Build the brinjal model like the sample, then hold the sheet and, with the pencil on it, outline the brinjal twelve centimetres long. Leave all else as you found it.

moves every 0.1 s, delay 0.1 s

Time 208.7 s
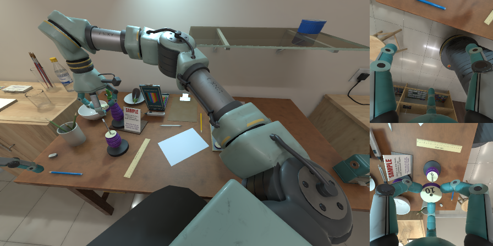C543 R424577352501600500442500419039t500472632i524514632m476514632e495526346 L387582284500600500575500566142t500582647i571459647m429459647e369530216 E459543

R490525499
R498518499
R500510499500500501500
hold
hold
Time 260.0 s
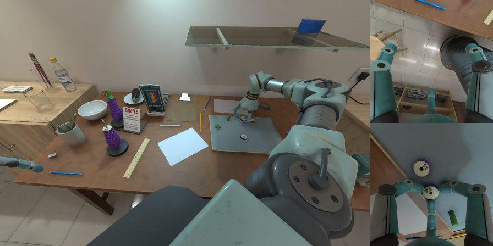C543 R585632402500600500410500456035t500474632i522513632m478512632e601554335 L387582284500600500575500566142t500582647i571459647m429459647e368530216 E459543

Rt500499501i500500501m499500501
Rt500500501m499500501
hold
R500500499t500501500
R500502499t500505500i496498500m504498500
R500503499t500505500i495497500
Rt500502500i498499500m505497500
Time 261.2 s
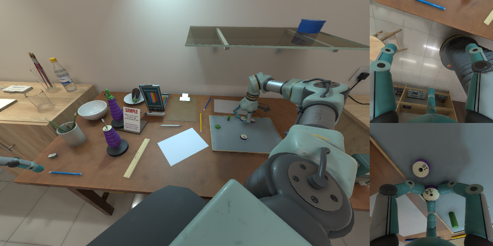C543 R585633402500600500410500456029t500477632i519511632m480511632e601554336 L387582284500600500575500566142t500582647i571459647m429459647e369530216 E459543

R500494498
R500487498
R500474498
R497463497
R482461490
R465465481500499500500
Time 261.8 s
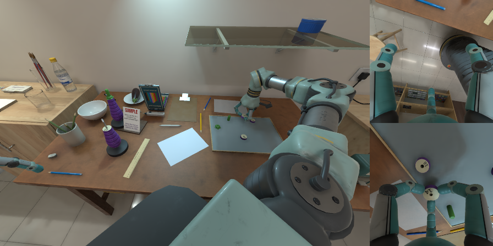C543 R585626402500600500410500456029t500477632i519511632m480511632e602554334 L387582284500600500575500566142t500582647i571459647m429459647e368530216 E459543

R448476473500498500500
R438486468500497500500
R433492466500497500500
R431495466499497500500
R430494467499497500500
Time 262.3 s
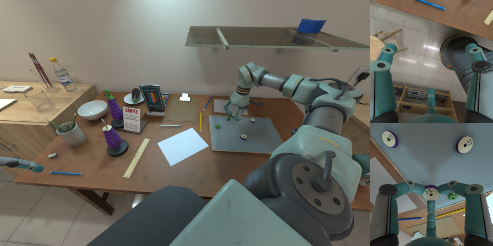C543 R564618392500600501411501454029t500477632i519511632m480511632e604553332 L387582284500600500575500566142t500582647i571459647m429459647e368530216 E459543

R429493468499497500500
R429491469500497501500e474489524 Le501500502
R428490470500497501500e469487527
R428487471500497501500e462484529
R427485472500496500500e456483531
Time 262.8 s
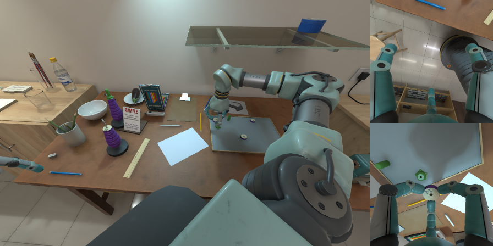C543 R537616380500600501413500450029t500477632i519511632m480511632e596551339 L387582284500600500575500566142t500582647i571459647m429459647e369529216 E459543

R428485473i494495497e451484531
R428484475500497501500e446485530
R428482476500496501500e442484528
R428480478500496501500
R429478479500495501500
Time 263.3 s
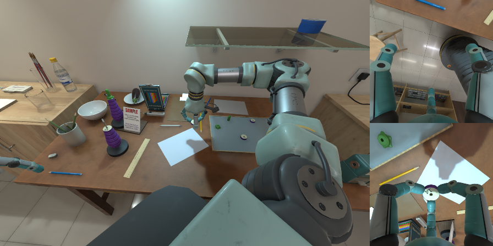C543 R508610371500600501416501446029t500477632i520511632m481511632e578544351 L387582284500600500575500566142t500582647i571459647m429459647e369529216 E459543

R429476480500495500500
R429474481500495500500
R429472482500495500500
R430470482500495501500
R431468483500494501500
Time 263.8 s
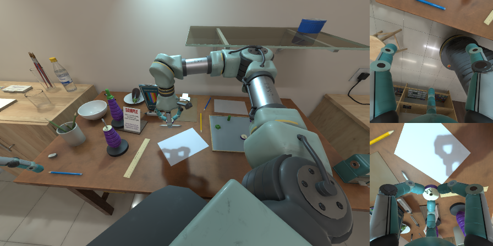C543 R480601364501600500420501441029t500477632i520511632m481511632e553538358 L387582284500600500575500566142t500582647i571459647m429459647e369529216 E459543

R433465483500493501500
R434462484500492500500
R436460485500492500500
R436458485500492500500
R437458485500491501500
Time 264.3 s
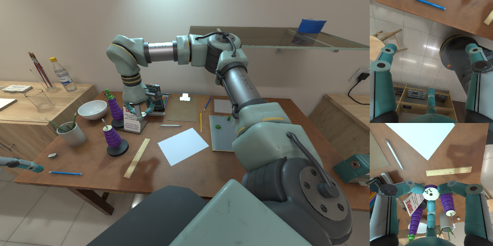C543 R454587358501600500426501433029t500477632i520511632m481511632e527529357 L387582284500600500575500566142t500582647i571459647m429459647e369529216 E459543

R436460485500491501500
R435470486500489501500i493497496m506496497
R435484488500487500500
R445501490501488500500
R458515493501490500500
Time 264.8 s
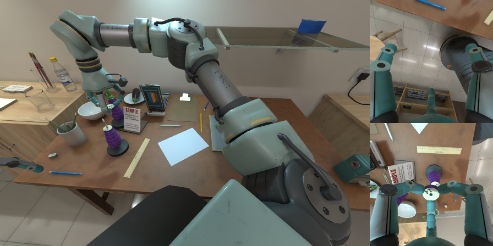C543 R429576353501600500436500423029t500477632i519511632m480511632e501521348 L387582284500600500575500566142t500582647i571459647m429459647e369529216 E459543

R476523496501493501500
R488525498
R497519499
R500511499
hold
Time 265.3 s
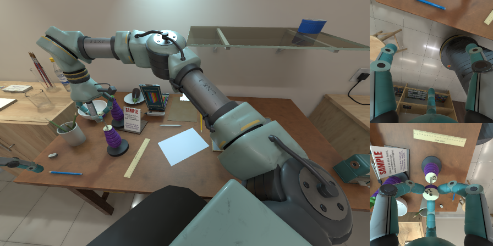C543 R420584351500600500442500418029t500477632i519511632m480511632e490526343 L387582284500600500575500566142t500582647i571459647m429459647e369529216 E459543

hold
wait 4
R503499500
hold
R503499500
R503499500
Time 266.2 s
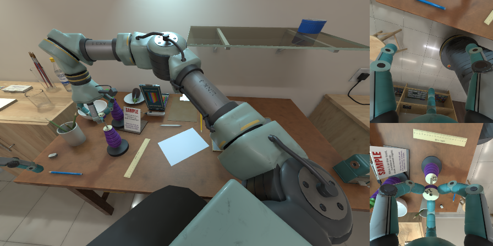C543 R420585352500600500442500418029t500477632i519511632m480511632e490527343 L387582284500600500575500566142t500582647i571459647m429459647e369529216 E459543

hold
R502499500
hold
R501500500
R501502499
R502506499
R502509499
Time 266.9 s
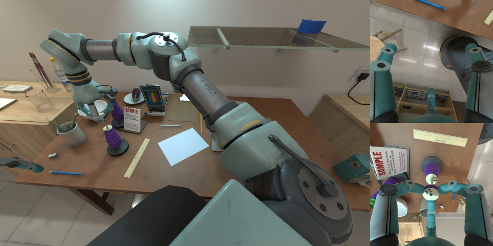C543 R420585352500600500442500418029t500477632i519511632m480511632e491527344 L387582284500600500575500566142t500582647i571459647m429459647e369529216 E459543

R502514499t500505497i494496497
R502523499
R502530499
R501533499
R501529500t500503498i496497498m504498498
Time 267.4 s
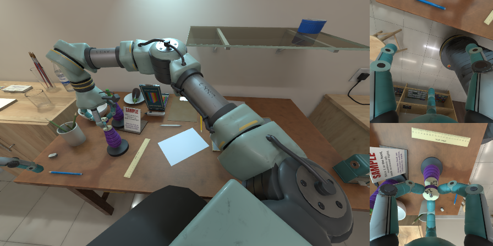C543 R420592352500600501442500418029t500477632i519511632m480511632e491531345 L387582284500600500575500566142t500582647i571459647m429459647e369529216 E459543

R501518500t500501500i499499500m501500500
Rt500499500i501501500m499501500
Rt500497500i502501500m498501500
Rt500496500i503502500m497501500
Rm497501500
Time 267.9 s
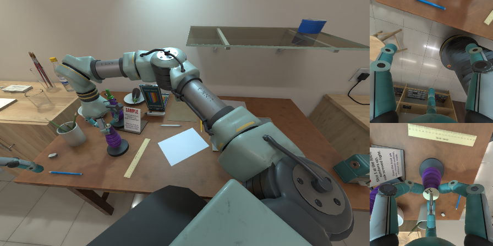C543 R420599352500600500442500418032t500475632i521512633m479512632e491536346 L387582284500600500575500566142t500582647i571459647m429459647e369529216 E459543

Ri502501500m498501500
Rm499501500
R502499499i501501500
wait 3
R501487500
R502474500
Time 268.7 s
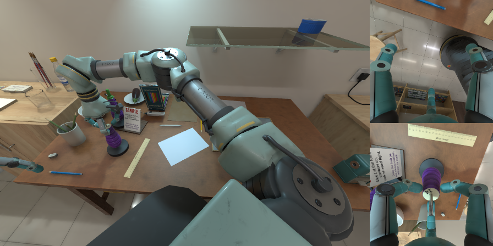C543 R420600352500600500442500418039t500472632i524514633m476513633e491536346 L387582284500600500575500566142t500582647i571459647m429459647e369529216 E459543

R507455500
R515442500
R529438501
R542441501
R557452502
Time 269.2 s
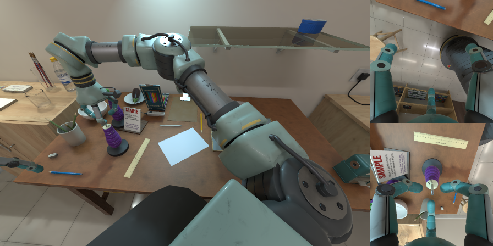C543 R423584352500600501442500418039t500472632i524514633m476513633e494526346 L387582284500600500575500566142t500582647i571459647m429459647e370529216 E459543

R566464503
R573476504
R576484504
R578491503
R578496503
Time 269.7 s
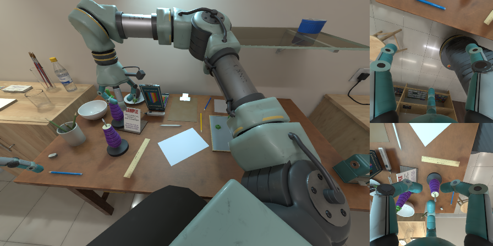C543 R447570353499600501442500418039t500472632i524514633m476513633e518517352 L387582284500600500575500566142t500582647i571459647m429459647e369529216 E459543

R578502503
R577506503
R577511503
R576514503
R575518503
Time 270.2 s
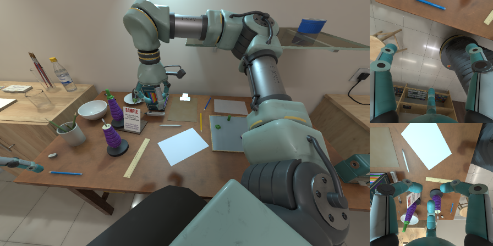C543 R478571355499600501442500418039t500472632i524514633m476513633e548519354 L387582284500600500575500566142t500582647i571459647m429459647e369529216 E459543

R574521503
R573524504
R572526504
R571528505
R570530505
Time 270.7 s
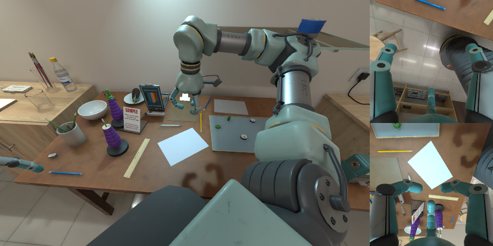C543 R506579357499600501442500418039t500472632i524514633m476513633e576530349 L387582284500600500575500566142t500582647i571459647m429459647e369529216 E459543

R569531506
R569533506
R568533506
R568534506
R568534506e538544458
